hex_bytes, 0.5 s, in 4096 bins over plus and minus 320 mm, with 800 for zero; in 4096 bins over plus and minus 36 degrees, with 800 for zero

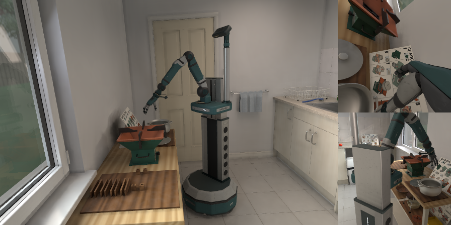R -192 416 1850, -16 94 31, -78 7 -63, 96, tips 15 -10 124, 21 104 125, 4 104 126. Base. Camera 668, -1 23 97, 100 6 0

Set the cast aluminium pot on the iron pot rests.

84F60D9FC9B79EAA95000800800800800800800800800800800800800
